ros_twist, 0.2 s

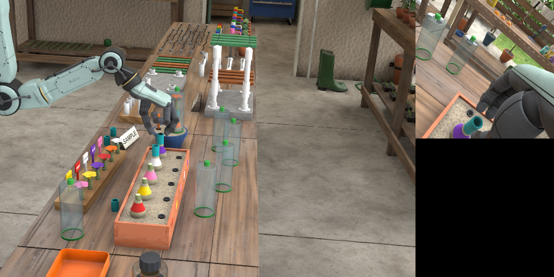R 546 152 158, 8 2 -100, 97 24 8, 30, tips 19 32 149, 31 81 150, 8 81 150, -14 48 80. Base. Camera 1090 -1469 817, -21 90 -37, 97 25 5

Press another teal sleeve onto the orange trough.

twist: {linear: {x: -0.036, y: -0.072, z: 0.083}, angular: {x: 0.00, y: -0.01, z: -0.47}}
gripper: {position: 0.030}
thumb: {thumb_x: 0.000, thumb_y: 0.000, thumb_z: 0.000}
index: {index_x: 0.000, index_y: 0.000, index_z: 0.000}
middle: {middle_x: 0.000, middle_y: 0.000, middle_z: 0.000}
ring: {ring_x: 0.000, ring_y: 0.000, ring_z: 0.000}
cmd_vel: {linear: {x: 0.000, y: 0.000}, angular: {z: 0.00}}
